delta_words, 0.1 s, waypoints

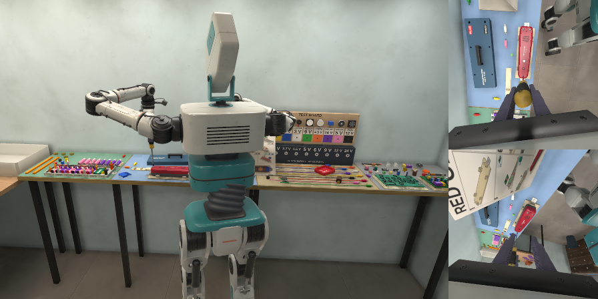R -104 470 1465, -66 73 -16, 24 0 -97, 44. L -382 489 1428, -1 100 0, 19 0 -98, 35. Base. Camera 712, 1 35 94, 100 -2 0

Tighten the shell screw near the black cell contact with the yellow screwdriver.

R right 0 tipaway 0 L left 1 down 5 away 3 cw 39 close 34
